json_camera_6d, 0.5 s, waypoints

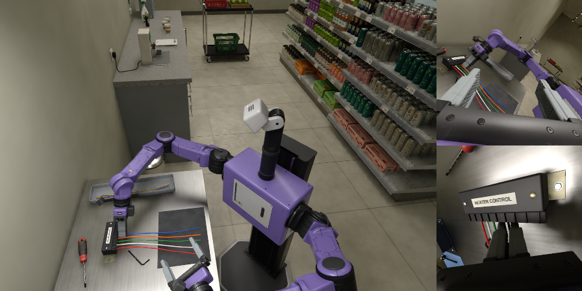R -392 359 1124, -4 98 18, -13 -18 97, 8. L -116 324 822, -49 -50 71, 79 -60 13, 94. Base. Camera 1044, 2 -77 -63
{"right": {"position": [-0.392, 0.359, 1.124], "rotation": [-0.990, -0.020, -0.139, -0.133, -0.182, 0.974], "gripper": 0.008}, "left": {"position": [-0.116, 0.324, 0.822], "rotation": [-0.361, -0.626, -0.691, 0.792, -0.597, 0.127], "gripper": 0.094}, "base": [0.000, 0.000, 0.000]}

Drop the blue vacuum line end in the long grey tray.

{"right": {"position": [-0.383, 0.358, 1.125], "rotation": [-0.990, -0.020, -0.139, -0.133, -0.182, 0.974], "gripper": 0.000}, "left": {"position": [-0.116, 0.324, 0.822], "rotation": [-0.361, -0.626, -0.691, 0.792, -0.597, 0.127], "gripper": 0.094}, "base": [0.000, 0.000, 0.000]}
